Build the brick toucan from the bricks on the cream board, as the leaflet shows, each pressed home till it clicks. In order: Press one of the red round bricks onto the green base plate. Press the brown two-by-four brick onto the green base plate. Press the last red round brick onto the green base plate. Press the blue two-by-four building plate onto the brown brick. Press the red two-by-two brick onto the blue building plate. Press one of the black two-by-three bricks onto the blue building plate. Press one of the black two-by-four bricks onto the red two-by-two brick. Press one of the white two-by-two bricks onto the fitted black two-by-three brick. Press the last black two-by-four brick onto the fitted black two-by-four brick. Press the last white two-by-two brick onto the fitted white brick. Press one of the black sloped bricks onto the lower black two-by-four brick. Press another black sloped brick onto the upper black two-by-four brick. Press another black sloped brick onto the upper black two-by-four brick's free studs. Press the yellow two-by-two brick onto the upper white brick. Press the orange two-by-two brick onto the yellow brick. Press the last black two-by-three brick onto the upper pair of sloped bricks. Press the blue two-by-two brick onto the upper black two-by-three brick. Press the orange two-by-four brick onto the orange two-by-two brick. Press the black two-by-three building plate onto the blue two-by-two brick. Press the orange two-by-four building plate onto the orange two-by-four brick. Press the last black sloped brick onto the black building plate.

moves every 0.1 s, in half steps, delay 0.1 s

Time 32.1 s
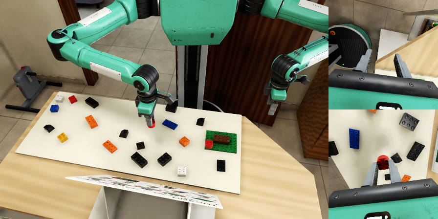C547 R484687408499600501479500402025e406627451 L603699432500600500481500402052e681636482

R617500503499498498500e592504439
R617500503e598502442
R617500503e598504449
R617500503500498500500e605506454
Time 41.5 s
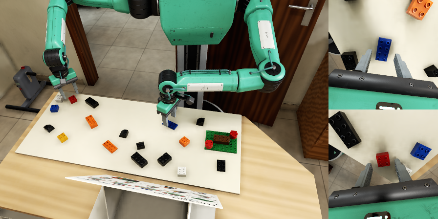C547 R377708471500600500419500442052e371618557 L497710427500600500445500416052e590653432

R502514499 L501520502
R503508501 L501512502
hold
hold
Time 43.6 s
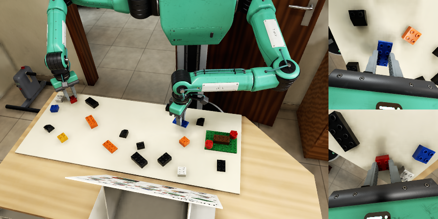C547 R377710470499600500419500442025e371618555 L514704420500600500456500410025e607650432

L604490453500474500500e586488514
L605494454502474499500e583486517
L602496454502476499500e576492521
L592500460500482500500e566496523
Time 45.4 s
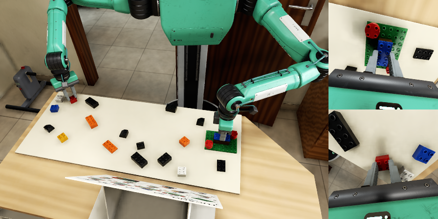C547 R377710470499600500419500442025e371619555 L549707403500600501481501402025e634649440

L503506505
L503522505
L502538503
R503498501 L502538503
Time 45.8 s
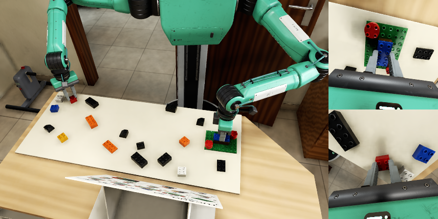C547 R377710471499600500419500442025e371619555 L549708403500600500481500402025e634650440

L504530503
L504516503
L504502503
L504500503
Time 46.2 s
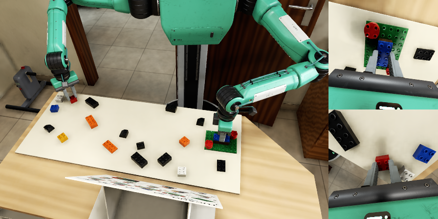C547 R377710470500600500419500442025e371619555 L549708403500600501481501402025e634650440

hold
hold
R504480503 L502500503500502500527
R511462499 L504496503
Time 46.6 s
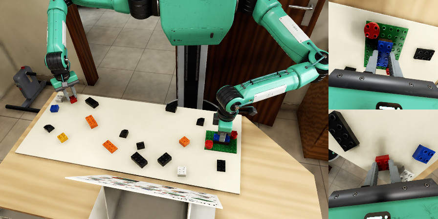C547 R377710470500600500419500442025e371619555 L549708403500600501481501402025e634650440

R534452490500496500500 L507486508
R559448478500494500500 L512476514
R584456469500490500500e490514462 L529472534
R600470462500488500500 L548472560
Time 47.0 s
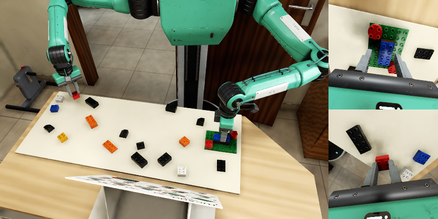C547 R388699465499600500421500438025e370620553 L552704407500600501480501402052e638648442

R610480459500488500500 L563476579
R612488458502486499500 L572480588e579488550
R612496458502484499500 L568486583e574482550
R611498456499484498500 L557490573500500500500e561486546
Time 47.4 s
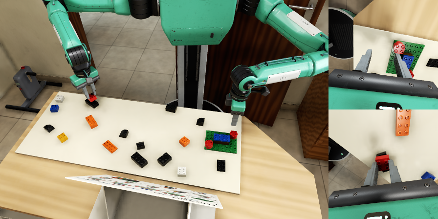C547 R412696456499600501428500430025e368622534 L567700424500600500480500402052e655645452

R609498457499486498500 L542494554
R610498459500484500500 L527496535
R610498459500484500500 L514498517
R610498459500484500500e530510370
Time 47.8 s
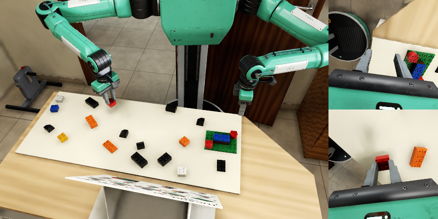C547 R436696446499600501437500422025e370626508 L573699433500600500480500402052e662644458

R611498456500482500500
R609498457499482498500
R608498460499484498500
R609498461500484500500
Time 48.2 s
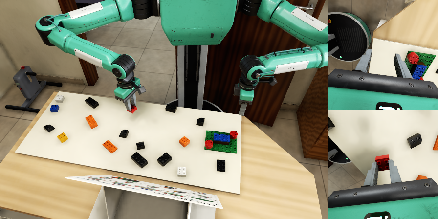C547 R457696437499600501447500415025e377628487 L573699433500600500480500402052e662644458

R610498459500482500500e577506388
R610498459499482498500e584506397
R609496457499484498500e588508407
R607498458500484500500e593506413
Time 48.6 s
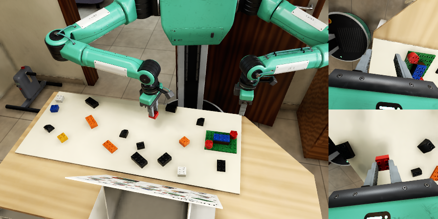C547 R485696426499600501460500408025e399631457 L573699433500600500480500402052e662644458

R607498458498484501500
R610496459497486499500
R608498460499486498500
R607498458499486498500
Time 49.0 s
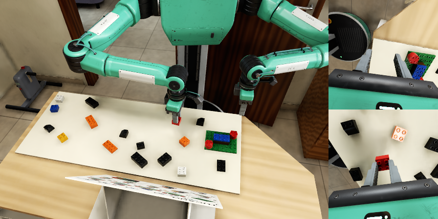C547 R509696416498600501471500404025e421632441 L573699433500600500480500402052e662644458

R607500458499486498500
R605502459499488498500
R596502462499490498500
R581506468497492499500
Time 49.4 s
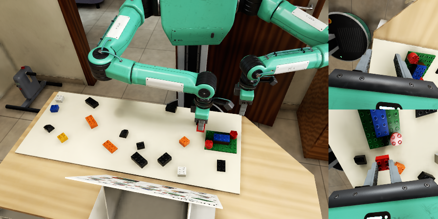C547 R532697407498600501480501402025e445633433 L573699433500600500480500402052e662644458

R554512478
R528516489
R509510495
R500502500500500500500
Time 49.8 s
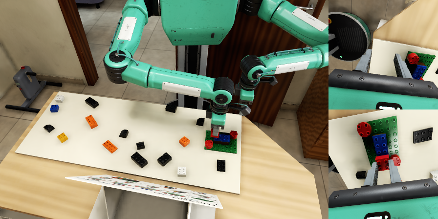C547 R541700403498600500481500402025e454635431 L573699433500600500480500402052e662644458

hold
hold
hold
hold
R495500503 L497498502
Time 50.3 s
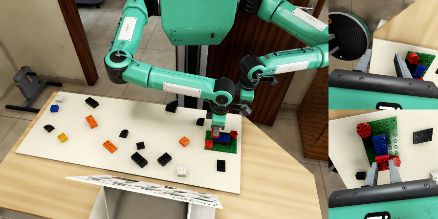C547 R541700403498600500482500402025e454635431 L573699433500600500480500402052e662644458

R492500502 L495498503
hold
hold
hold
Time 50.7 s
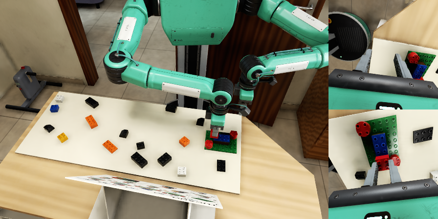C547 R540700403498600500482500402025e453635431 L573699433500600500480500402052e662644458

R497502502
R495506503499502498500
R496508505
R498504505
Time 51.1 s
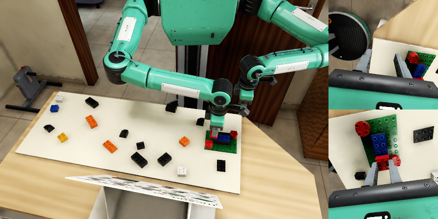C547 R540702404499600500481500402025e453636432 L573699433500600500480500402052e662644458

R499502503
R500504500
R500512500
R499520503
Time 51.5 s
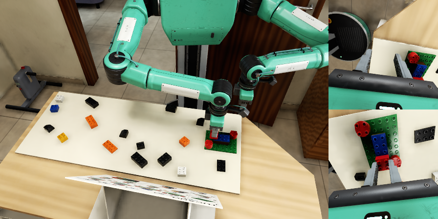C547 R540703404499600500481500402025e453636432 L573699433500600500480500402052e662644458

R499518503
R498514501
R498508501
R498500501
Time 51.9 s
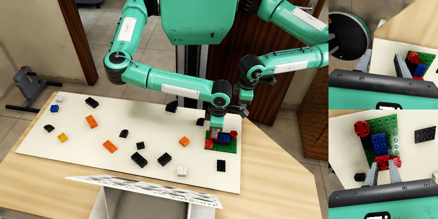C547 R540703404499600499481499402025e453637432 L573699433500600500480500402052e662644458

hold
hold
hold
hold
R499500503500500500527
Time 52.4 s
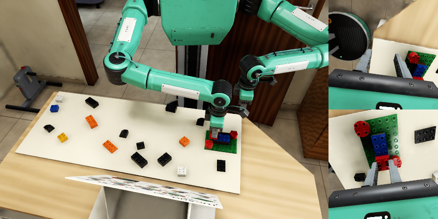C547 R540703404499600500481500402025e453637432 L573699433500600500480500402052e662644458

hold
hold
hold
R495494503
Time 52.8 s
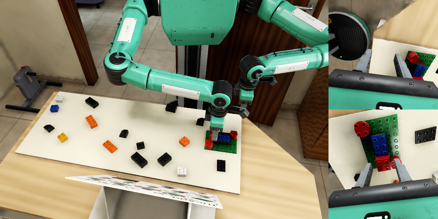C547 R540703404499600500481500402052e453637432 L573699433500600500480500402052e662644458

R490484506
R478476510 L495500503
R452476520500502500500 L482500505
R423482534500504500500 L466502510
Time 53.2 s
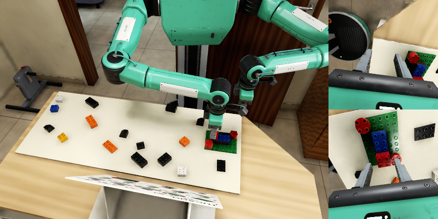C547 R537700405499600500481499402052e447635432 L572699433500600500480500402052e661644457

R400492543500508500500 L443504516500502500500
R390498546502510499500e396494536 L422506521500504500500
R388504550502510499500e392494545 L402508526500504500500
R388506550500512500500e394496553 L390510530498506501500
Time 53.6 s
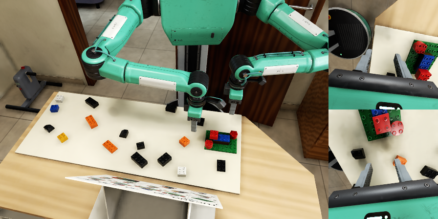C547 R515698414499600500475500403052e424633440 L558700436500600501478501402052e647649447

R388506550500512500500 L387512532498506501500
R388506550500512500500 L387512532500506500500
R388508550501512502500 L387510532500508500500
R390508549501514502500 L388510529498508501500
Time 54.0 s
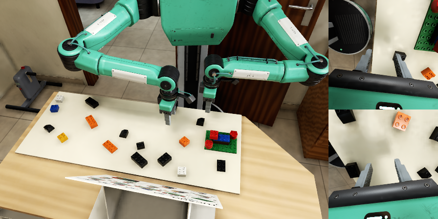C547 R490700425500600499466499406052e401633456 L533703442500600500474500404052e622655437

R391506548500514500500 L390510530498506501500
R391506548500512500500e420486598 L393510530500506500500
R391506550501512502500 L401508528e397506492
R392506549501514502500 L417508524501504502500
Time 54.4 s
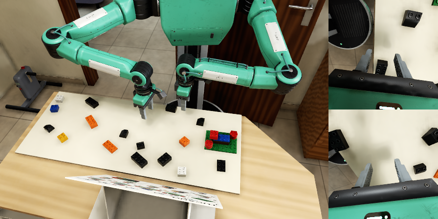C547 R465702435500600500457500410052e382630479 L509706448501600500469500405052e597658433

R394506548500514500500 L443506516
R393506547500512500500 L465504511
R391506548501512502500 L485500506
R391506548501512502500 L497498504
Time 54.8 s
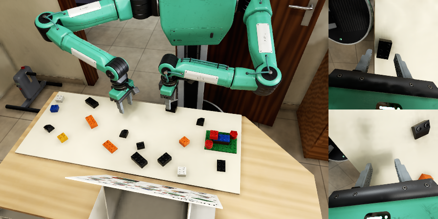C547 R441704446500600500448500415052e370627507 L497707451500600500468501405052e587658434

R391506548501512502500
R394506548500510500500 L503498501
R401504544498508501500
R414504539499508503500
